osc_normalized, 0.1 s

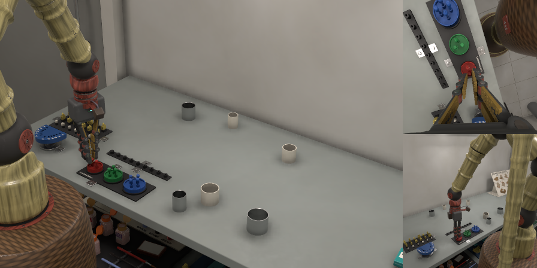R 383 96 53, -1 0 -100, -94 33 1, 12. Base. Camera -763 -1096 1063, 71 50 -50, 58 -82 0

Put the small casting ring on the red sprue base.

[-0.002, 0.001, 0.002, 0.000, 0.000, 0.000, 0.82, 0.000, 0.000, 0.000]
